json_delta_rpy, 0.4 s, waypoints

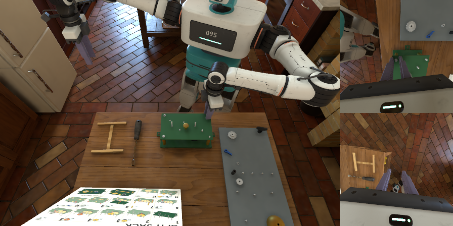R 450 -441 280, 0 0 -100, -88 -48 0, 40. L 361 112 102, 0 0 -100, 81 59 0, 19. Base. Camera 844 210 812, -47 -30 -83, -49 87 -3

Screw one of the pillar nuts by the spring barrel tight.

{"right": {"position": {"x": -0.2, "y": 0.1, "z": 0.2}}, "left": {"position": {"x": -0.4, "y": -0.2, "z": 0.3}, "rotation": {"roll": 0.0, "pitch": 0.0, "yaw": 16.8}, "grip": 0.14}}
